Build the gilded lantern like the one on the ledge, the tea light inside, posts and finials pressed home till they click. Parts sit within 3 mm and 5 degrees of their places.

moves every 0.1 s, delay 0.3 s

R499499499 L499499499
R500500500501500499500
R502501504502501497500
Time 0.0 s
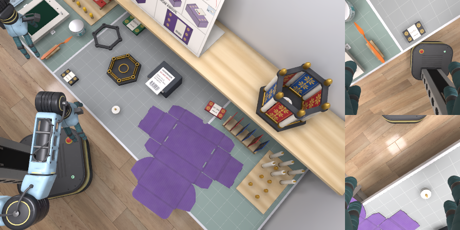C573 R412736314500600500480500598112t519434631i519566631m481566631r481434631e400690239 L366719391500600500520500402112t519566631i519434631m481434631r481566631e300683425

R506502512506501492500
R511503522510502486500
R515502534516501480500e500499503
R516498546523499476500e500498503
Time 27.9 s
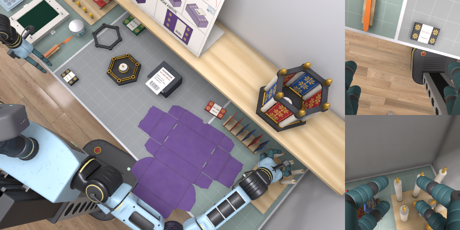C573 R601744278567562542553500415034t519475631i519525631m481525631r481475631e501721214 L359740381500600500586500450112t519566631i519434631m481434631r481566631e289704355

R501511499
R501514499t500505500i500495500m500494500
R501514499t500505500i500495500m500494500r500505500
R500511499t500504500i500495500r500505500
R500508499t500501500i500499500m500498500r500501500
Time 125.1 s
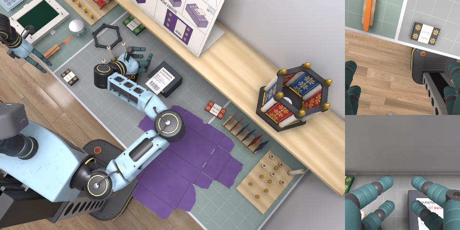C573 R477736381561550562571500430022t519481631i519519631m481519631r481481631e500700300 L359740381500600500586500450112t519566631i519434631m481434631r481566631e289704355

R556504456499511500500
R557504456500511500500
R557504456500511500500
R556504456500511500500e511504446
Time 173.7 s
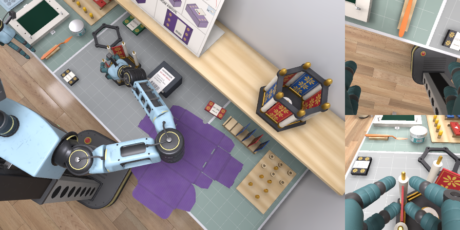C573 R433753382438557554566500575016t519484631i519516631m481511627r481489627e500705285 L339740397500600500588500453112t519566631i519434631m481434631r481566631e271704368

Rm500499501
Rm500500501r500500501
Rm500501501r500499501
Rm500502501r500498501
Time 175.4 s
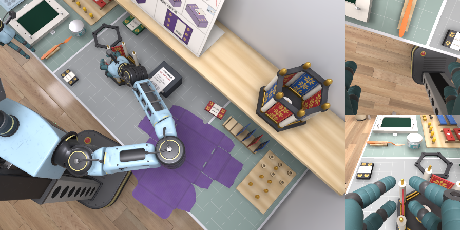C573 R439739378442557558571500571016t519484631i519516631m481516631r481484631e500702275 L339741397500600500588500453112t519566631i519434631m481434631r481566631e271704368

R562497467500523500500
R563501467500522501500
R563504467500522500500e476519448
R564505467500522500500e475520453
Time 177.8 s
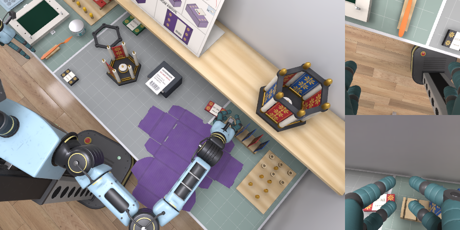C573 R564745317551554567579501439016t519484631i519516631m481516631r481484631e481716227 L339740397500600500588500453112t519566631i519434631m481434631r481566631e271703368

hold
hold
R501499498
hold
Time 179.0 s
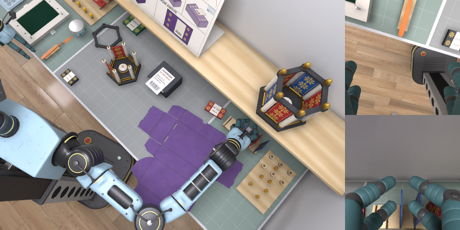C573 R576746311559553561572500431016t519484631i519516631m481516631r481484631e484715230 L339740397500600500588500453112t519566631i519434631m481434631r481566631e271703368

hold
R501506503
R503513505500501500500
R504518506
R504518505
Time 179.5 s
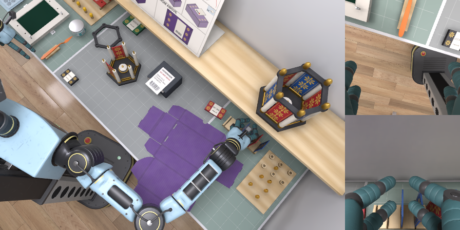C573 R575746311559553561572500431016t519484631i519516631m481516631r481484631e483715230 L339740397500600500588500453112t519566631i519434631m481434631r481566631e271703368

R502514503
R501510501
R499506501
R498504501
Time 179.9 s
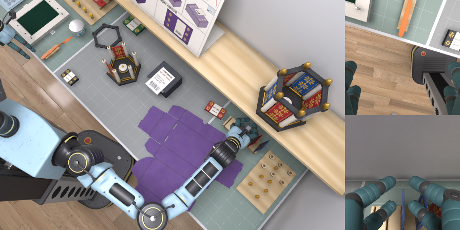C573 R577752314559553561572500430016t519484631i519516631m481516631r481484631e485714232 L339740397500600500588500453112t519566631i519434631m481434631r481566631e271703368

R498502501
hold
hold
hold
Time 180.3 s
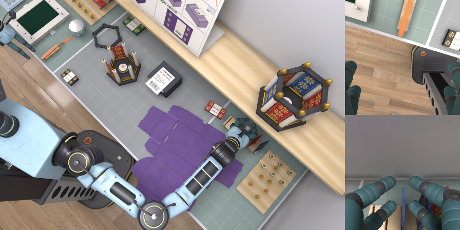C573 R577754314559553561572500430016t519484631i519516631m481516631r481484631e486714233 L339740397500600500588500453112t519566631i519434631m481434631r481566631e271703368

Rm500492498r500508498
hold
Rm500492497r500508497
Rm500493497r500507497
Rm500493497r500507497
Rm500493497r500507497
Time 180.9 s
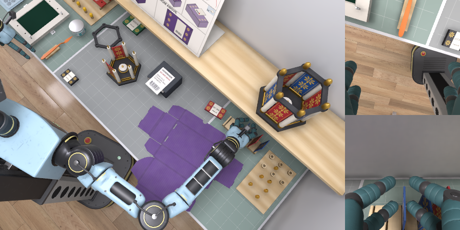C573 R577754314559553561572500430016t519484631i519516631m481510630r481489630e486714233 L339740397500600500588500453112t519566631i519434631m481434631r481566631e271703368

Rm500493497r500507497
hold
hold
R499495499
R499490499
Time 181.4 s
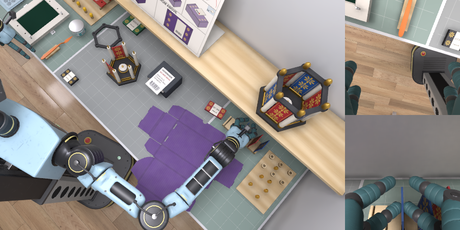C573 R577754314559553561572500430016t519484631i519516631m481507629r481492628e486714233 L339740397500600500588500453112t519566631i519434631m481434631r481566631e271703368

R499485500
R498483500
R499486500
hold
R499496499
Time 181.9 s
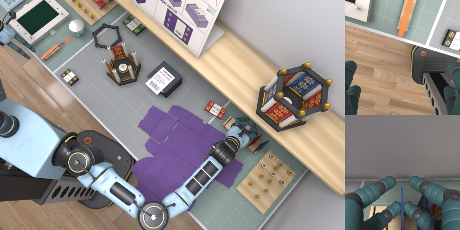C573 R577752314559553561572500430016t519484631i519516631m481507629r481492628e486714233 L339740397500600500588500453112t519566631i519434631m481434631r481566631e271703368

R499498499
hold
hold
R491497491e492505491
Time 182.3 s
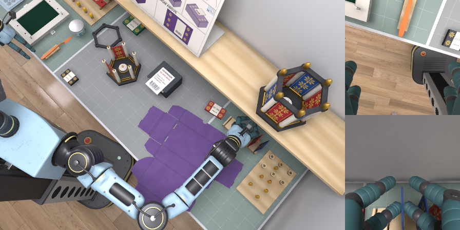C573 R577749314559553561572500430016t519484631i519516631m481507629r481492628e486713232 L339740397500600500588500453112t519566631i519434631m481434631r481566631e271703368

R481496482e482510481
R468493472
R459489469500498500500
R449484481500492500500
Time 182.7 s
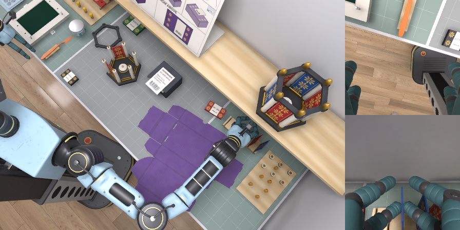C573 R576749313559553560571500430016t519484631i519516631m481507629r481492628e483715230 L339740397500600500588500453112t519566631i519434631m481434631r481566631e271703368

R442481497500485500500e467510476
R438479514500479500500e475511484
R438478524500477500500
R439479531500477500500
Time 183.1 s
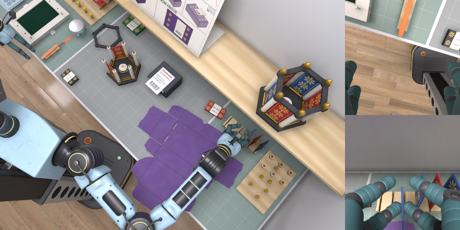C573 R565746305558553562573500432016t519484631i519516631m481507629r481492628e475717222 L339740397500600500588500453112t519566631i519434631m481434631r481566631e271703368

R440480535500477501500
R440480538501478501500e503503503
R441481540501478501500e508503506
R442481541501478500500e511501507
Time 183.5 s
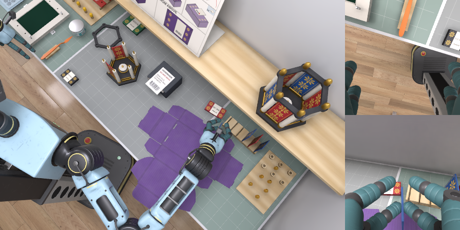C573 R545739311543553573586499450016t519484631i519516631m481507629r481492628e468720217 L339740397500600500588500453112t519566631i519434631m481434631r481566631e271703368

R443482541500479500500e516496510
R443481542500479500500e521496515
R443481543500479501500
R444481543501479501500
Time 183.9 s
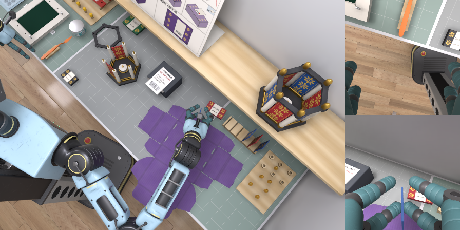C573 R526733324524553581596500471016t519484631i519516631m481507629r481492628e469720218 L339740397500600500588500453112t519566631i519434631m481434631r481566631e271703368

R444482543501479501500
R444482544501479500500
R444482544500479500500
R445483544500480500500
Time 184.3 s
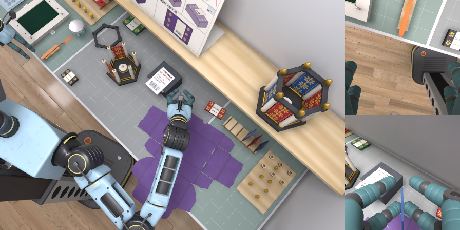C573 R505726340503553585600500497016t519484631i519516631m481507629r481492628e479717225 L339740397500600500588500453112t519566631i519434631m481434631r481566631e271703368

R445483545500480500500
R446484545501480501500
R446484546501479501500
R447484547501479501500
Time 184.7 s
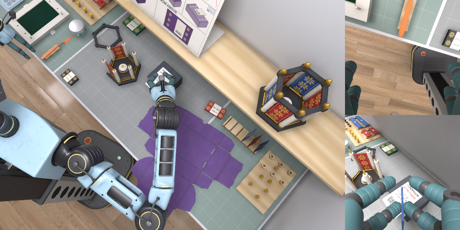C573 R489722353486554583599500517016t519484631i519516631m481507629r481492628e487712234 L339740397500600500588500453112t519566631i519434631m481434631r481566631e271703368

R447485548501479500500e519475563
R447488549501479500500e513474568
R448491549501478500500
R453497549501478500500
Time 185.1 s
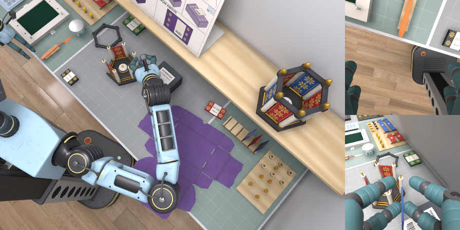C573 R471716368467553578592500539016t519484631i519516631m481507629r481492628e496705251 L339740397500600500588500453112t519566631i519434631m481434631r481566631e271703368

R460503546501479500500
R471509538501484501500
R482512527501490501500
R491510514
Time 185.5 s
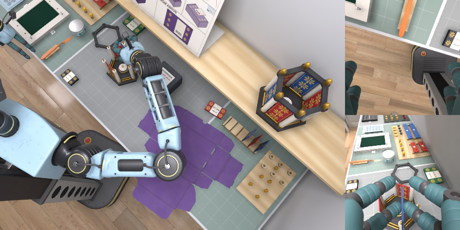C573 R453714386447554566578500563016t519484631i519516631m481507629r481492628e500697279 L339740397500600500588500453112t519566631i519434631m481434631r481566631e271703368

hold
hold
R500500500
hold
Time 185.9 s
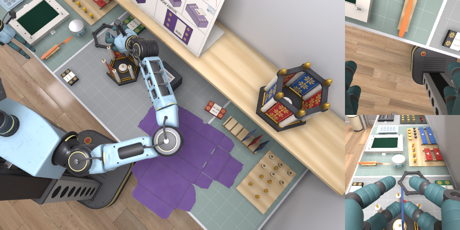C573 R446717395439553559570500572016t519484631i519516631m481507629r481492628e499698288 L339741397500600500588500453112t519566631i519434631m481434631r481566631e271703368

hold
R499510500500501500500
R498522501500502500500
R498537501
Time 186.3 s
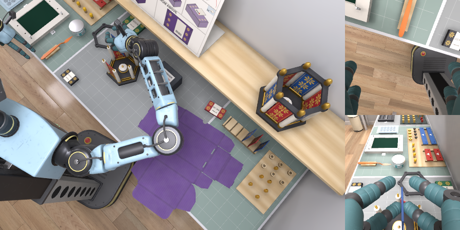C573 R446717395439553559570500572016t519484631i519516631m481507629r481492628e498698289 L339740397500600500588500453112t519566631i519434631m481434631r481566631e271703368

R499545500e501512501
R501547500
R502542501
R506533504
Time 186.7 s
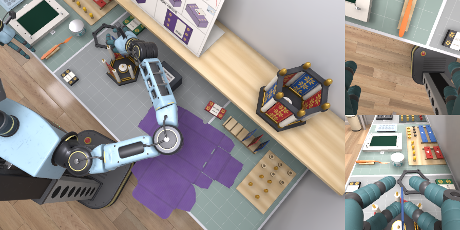C573 R446725396440553560571500570016t519484631i519516631m481507629r481492628e499701289 L339740397500600500588500453112t519566631i519434631m481434631r481566631e271703368

R509524508
R512517511
R514514513
R513512512
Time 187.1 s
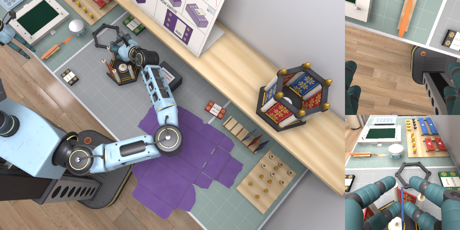C573 R447738397440553560571500570016t519484631i519516631m481507629r481492628e499705290 L339740397500600500588500453112t519566631i519434631m481434631r481566631e271703368

R512512511
R510512508
R507511506
R504510503
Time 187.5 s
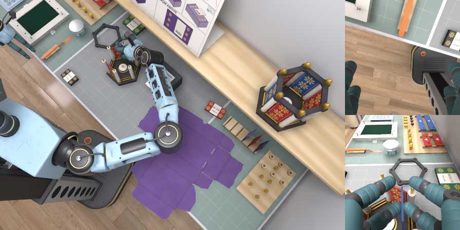C573 R451743401440553560571500571016t519484631i519516631m481507629r481492628e498708293 L339740397500600500588500453112t519566631i519434631m481434631r481566631e271703368

R502509501
R501509500
R500509499
R500509499
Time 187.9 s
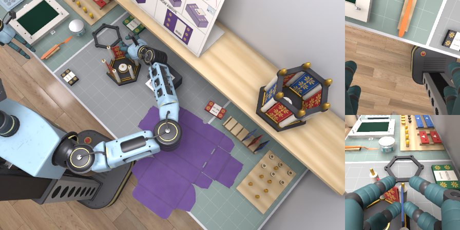C573 R453747403440553560571500570016t519484631i519516631m481507629r481492628e498710295 L339740397500600500588500453112t519566631i519434631m481434631r481566631e271703368

R500508499
R500507499500497499500
R500506499500494499500
R500505499500494500500
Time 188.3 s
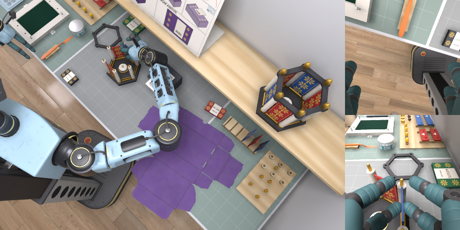C573 R453750404440553560571500570016t519484631i519516631m481507629r481492628e498711295 L339740397500600500588500453112t519566631i519434631m481434631r481566631e271703368

hold
R500502499
hold
hold
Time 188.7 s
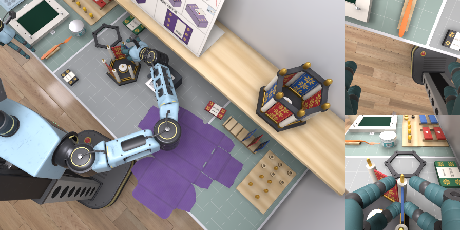C573 R453752404438553557568500574016t519484631i519516631m481507629r481492628e497713296 L339740397500600500588500453112t519566631i519434631m481434631r481566631e271703368

hold
Rm500503499r500497499
hold
hold
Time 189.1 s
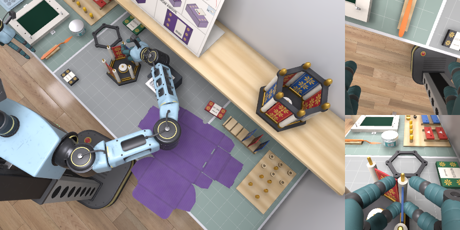C573 R454753403437553557567500574016t519484631i519516631m481507629r481492628e497714297 L339740397500600500588500453112t519566631i519434631m481434631r481566631e271703368

Rm500504500r500496500
Rm500503502r500497502
Rm500500501r500500501
Rr500502501
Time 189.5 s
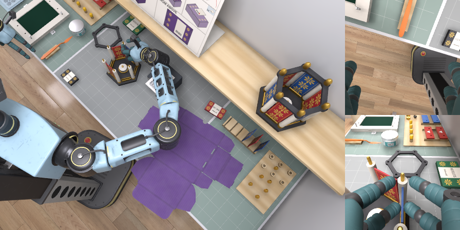C573 R454753404437553557567500574016t519484631i519516631m481510628r481490627e497714297 L339741397500600500588500453112t519566631i519434631m481434631r481566631e271703368

Rm500499501r500502501
hold
Rr500500501
Rm500501501r500499501
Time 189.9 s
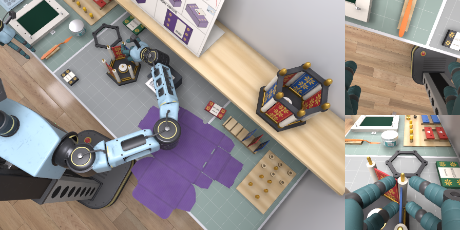C573 R453753404437553557567500574016t519484631i519516631m481511629r481488629e497714297 L339740397500600500588500453112t519566631i519434631m481434631r481566631e271703368

Rm500501501r500499501
Rm500501501r500499501
Rr500499501
hold
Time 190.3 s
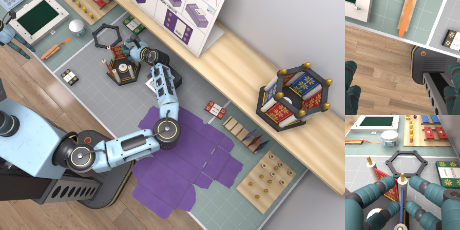C573 R453753404437553557567500574016t519484631i519516631m481512630r481488630e497714297 L339740397500600500588500453112t519566631i519434631m481434631r481566631e271703368

hold
R500499498
R501499498
hold
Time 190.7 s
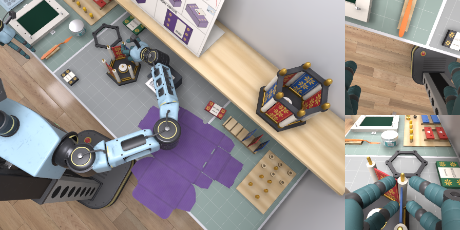C573 R453753404437553557567500574016t519484631i519516631m481512631r481487631e497714297 L339740397500600500588500453112t519566631i519434631m481434631r481566631e271703368

hold
hold
R500497499m500504500r500497500
R500494499
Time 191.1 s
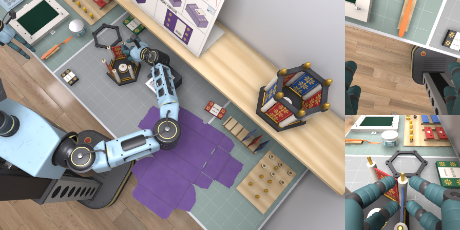C573 R454753403437553557567500574016t519484631i519516631m481512631r481487631e497714297 L339740397500600500588500453112t519566631i519434631m481434631r481566631e271703368

R500486499m500503500r500497500
R499479498
R495475492
R490476485e504486489
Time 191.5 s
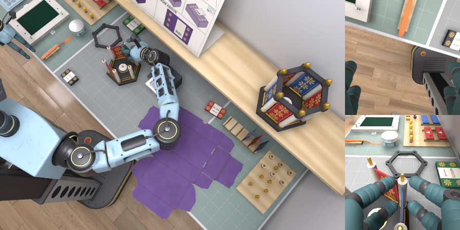C573 R454751403437553557567500574016t519484631i519516631m481516631r481485631e497713296 L339740397500600500588500453112t519566631i519434631m481434631r481566631e271703368

R486476479e506485484
R485476475
R490475469500502500500
R498477463500506500500
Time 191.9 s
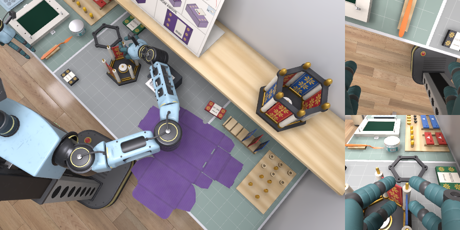C573 R451743400437553557567500574016t519484631i519516631m481516631r481484631e498709293 L339740397500600500588500453112t519566631i519434631m481434631r481566631e271703368

R514482457500512500500
R530488454500518500500
R544495453499521500500
R552499454499522500500
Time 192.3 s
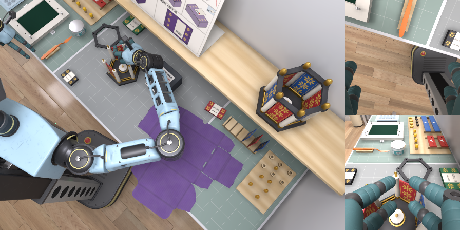C573 R450737391440553560570500571016t519484631i519516631m481516631r481484631e500706286 L339741397500600500588500453112t519566631i519434631m481434631r481566631e271703368

R557502457499522500500
R559503459499522499500
R561504460498521499500
R561505460498521499500
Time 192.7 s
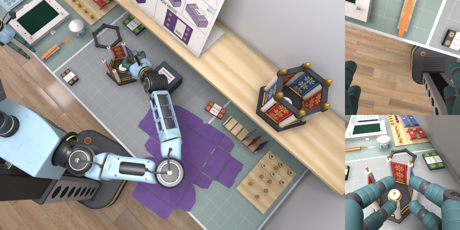C573 R466735375457553573586500551016t519484631i519516631m481516631r481484631e499706259 L339740397500600500588500453112t519566631i519434631m481434631r481566631e271703368

R562506461498521500500e478509457
R561506461499521500500e478510462 Le499500500
R562506462499521500500e479510467
R562506462499521499500
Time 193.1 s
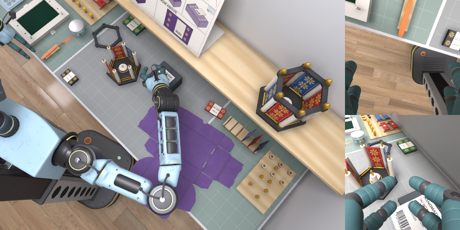C573 R484736364474555580595500532016t519484631i519516631m481516631r481484631e494708246 L339740397500600500588500453112t519566631i519434631m481434631r481566631e271703368

R562506462498521499500
R561506462498521500500
R561505462499521500500
R561506462499521500500e488502487
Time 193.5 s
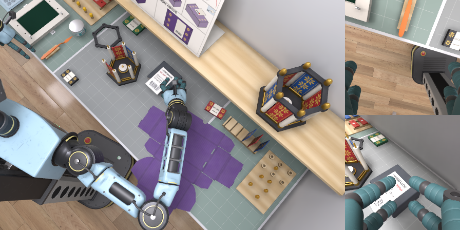C573 R507739350495555583600500506016t519484631i519516631m481516631r481484631e486711232 L339740397500600500588500453112t519566631i519434631m481434631r481566631e271703368

R561506462499521499500e490504490
R561506462499521500500
R560506462499521500500
R560505462499521500500
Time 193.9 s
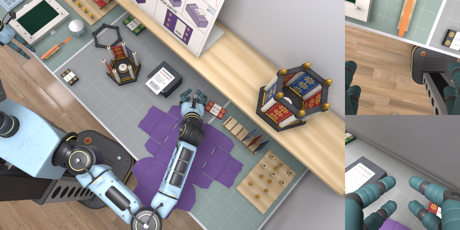C573 R525740340512556582599500485016t519484631i519516631m481516631r481484631e482712228 L339740397500600500588500453112t519566631i519434631m481434631r481566631e271703368

R560505462498521500500
R561505463498521500500e504498504
R561505463499521500500e507499507
R560506463499521500500e509498509
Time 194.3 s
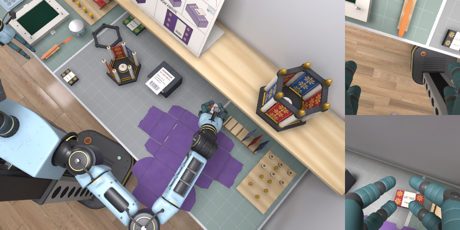C573 R548743326532557575592501460016t519484631i519516631m481516631r481484631e480712226 L339740397500600500588500453112t519566631i519434631m481434631r481566631e271703368

R559506464499520499500e510497511 Le499502500
R555505466499519499500e512497513
R545504472499514499500
R534503479499509499500
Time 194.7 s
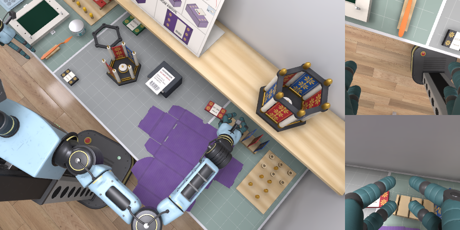C573 R568745314547559566581501441016t519484631i519516631m481516631r481484631e483711229 L339740397500600500588500453112t519566631i519434631m481434631r481566631e271703368

R520501487
hold
R503499497500501500500
hold
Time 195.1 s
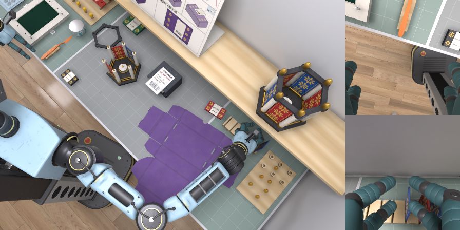C573 R580746306555559559573500432016t519484631i519516631m481516631r481484631e486711232 L339740397500600500588500453112t519566631i519434631m481434631r481566631e271703368

R499499500
hold
R500503502
R503510504500501500500
R504516506
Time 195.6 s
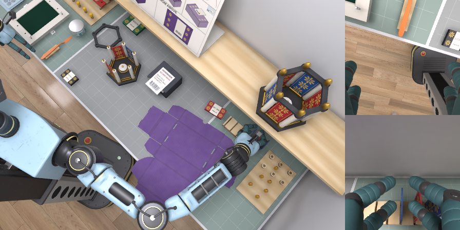C573 R582746305556559558572500431016t519484631i519516631m481516631r481484631e486710233 L339740397500600500588500453112t519566631i519434631m481434631r481566631e270703368

R504518506
R503515505500501499500
R501511502
R499508501
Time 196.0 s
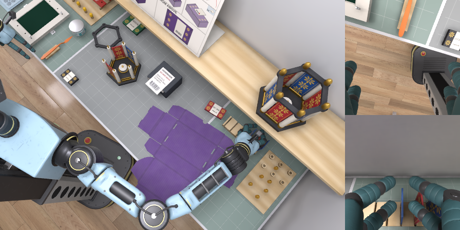C573 R583750307556559558572500430016t519484631i519516631m481516631r481484631e488710235 L339740397500600500588500453112t519566631i519434631m481434631r481566631e270703368

R498505501500500500500
R497504502
R498501501
hold
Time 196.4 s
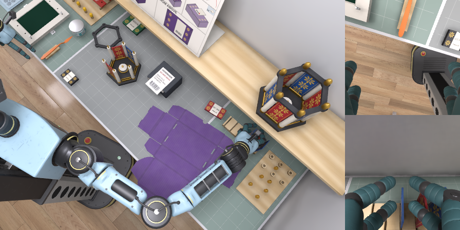C573 R584754308557559557571500430016t519484631i519516631m481516631r481484631e488710236 L339740397500600500588500453112t519566631i519434631m481434631r481566631e271703368

hold
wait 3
R498498500
hold
hold
